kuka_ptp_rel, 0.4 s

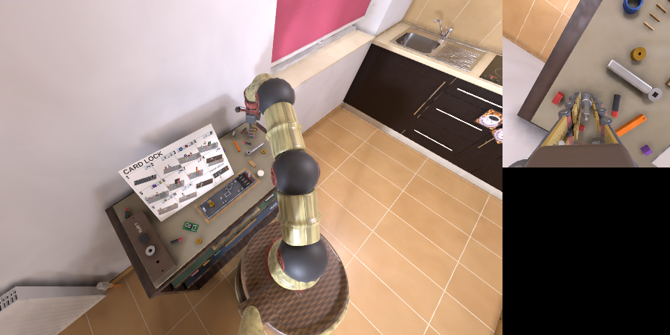R joints 19 48 19 63 1 50 112, 731 -236 41, 0 1 -100, -75 66 0, 21. Torso joints 253. Base. Camera 42 154 901, 47 -26 -84, -49 -87 0

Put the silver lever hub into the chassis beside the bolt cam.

PTP_REL {A1 -0.10, A2 -1.18, A3 0.21, A4 0.96, A5 0.06, A6 0.12, A7 -1.42}
GRIP(12.0)
